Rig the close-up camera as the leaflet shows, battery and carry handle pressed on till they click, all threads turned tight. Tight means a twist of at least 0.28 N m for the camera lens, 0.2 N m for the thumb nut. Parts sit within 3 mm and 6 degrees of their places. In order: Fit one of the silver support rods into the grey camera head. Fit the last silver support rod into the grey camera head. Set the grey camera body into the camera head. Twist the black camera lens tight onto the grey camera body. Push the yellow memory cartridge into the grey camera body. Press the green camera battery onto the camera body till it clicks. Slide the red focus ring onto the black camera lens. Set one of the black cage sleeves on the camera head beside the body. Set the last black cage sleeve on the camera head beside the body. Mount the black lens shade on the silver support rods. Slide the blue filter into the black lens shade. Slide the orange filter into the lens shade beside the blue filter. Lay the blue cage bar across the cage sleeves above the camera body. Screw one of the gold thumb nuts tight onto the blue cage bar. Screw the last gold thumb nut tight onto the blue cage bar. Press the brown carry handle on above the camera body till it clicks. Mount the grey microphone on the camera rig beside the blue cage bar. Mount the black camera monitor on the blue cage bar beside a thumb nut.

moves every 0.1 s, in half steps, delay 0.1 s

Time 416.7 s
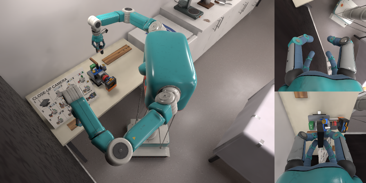C556 R431726503500600501499501400018t500486621i517500622m500517622r484500622e487685551 L435700346500600500529500596053t500533623i533500623m500467623r467500623e483665295

R460526412e442504436
R464548424
R478572448
R488578472
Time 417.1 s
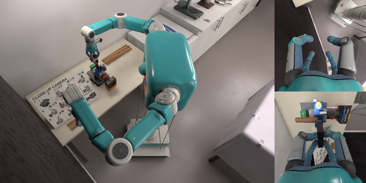C556 R422734485500600501499501400018t500486621i517500622m500517622r484500622e474687537 L435700346500600500529500596053t500533623i533500623m500467623r467500623e483665295

R497568489
R500548497
R503524500
R503506500
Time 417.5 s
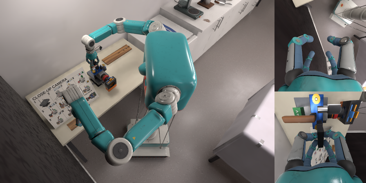C556 R421748483500600500499500400018t500486621i517500622m500517622r484500622e473695533 L435700346500600500529500596053t500533623i533500623m500467623r467500623e483665295

Rt500533472i455501446m500455445r544501448
hold
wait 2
R501500501499502499500i455501446r544501448
R501502501496502496500i455501446r544501448
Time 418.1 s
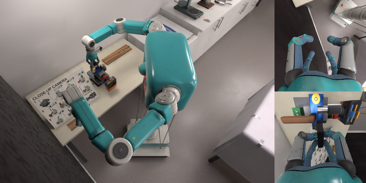C556 R421748483500600500499500400018t500486621i517500622m500517622r484500622e474695533 L435700346500600500529500596053t500533623i533500623m500467623r467500623e483665295

R501506501494502497500i455501446r544501449
R501506501494502497500i455501446r544501449
R501510501t500533473i455501446r544501449
R503512500i455501446r544501449
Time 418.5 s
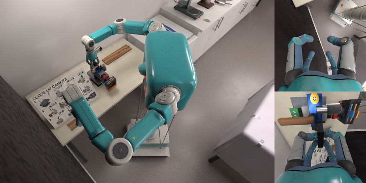C556 R421750483502600496498496400018t500486621i517500622m500517622r484500622e474697533 L435700346500600500529500596053t500533623i533500623m500467623r467500623e483665295

R503508500i455501446r544501449
Ri455501446r544501449
Ri455501446r544501449
Ri455501446r544501449
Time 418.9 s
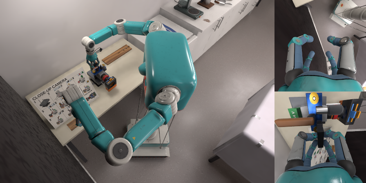C556 R421752483502600496498496400018t500486621i517500622m500517622r484500622e474697532 L435700346500600500529500596053t500533623i533500623m500467623r467500623e483665295

Ri455501445r544501448
Ri455501445r544501448
Ri455501445m501455444r544501448
Ri455501445r544501448
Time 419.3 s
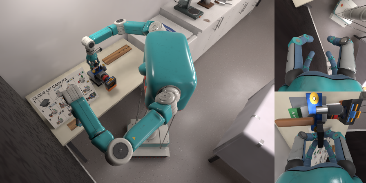C556 R421752483502600496498497400018t500486621i517500622m500517622r484500622e474697533 L435700346500600500529500596053t500533623i533500623m500467623r467500623e483665295

R503502500i455501445r544501448
R503506500i455501445r544501448
R503510500i455501445m501455444r544501448
R501510501t500533474i455501445m501455444r544501449
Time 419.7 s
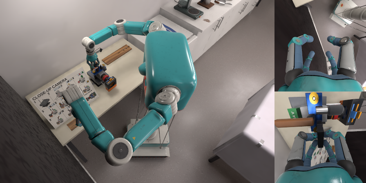C556 R421753483502600496498497400018t500486621i517500622m500517622r484500622e474698532 L435700346500600500529500596053t500533623i533500623m500467623r467500623e483665295

Ri455501445m501455444r544501449
Ri455501445m501455444r544501449
Ri455501445m501455444r544501449
Ri455501445m501455444r544502449
